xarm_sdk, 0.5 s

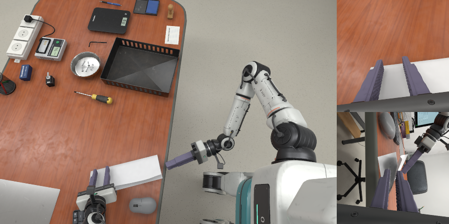R 399 -151 778, 86 48 -16, 28 -19 94, 13. L 678 -87 779, 27 -65 -71, -92 -38 0, 40. Camera 396 -53 1683, 4 -35 -94, -99 -14 1
right.set_servo_cartesian([398.8, -150.6, 778.2, 99.6, -17.7, 116.4])
right.set_gripper_position(84)
left.set_servo_cartesian([677.6, -86.9, 779.4, -179.9, -45.0, -67.5])
left.set_gripper_position(264)

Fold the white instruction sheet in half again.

right.set_servo_cartesian([397.6, -233.0, 792.5, 95.0, -58.2, 111.0])
left.set_servo_cartesian([652.3, -86.0, 849.5, -182.4, -43.4, -61.7])
left.set_gripper_position(131)
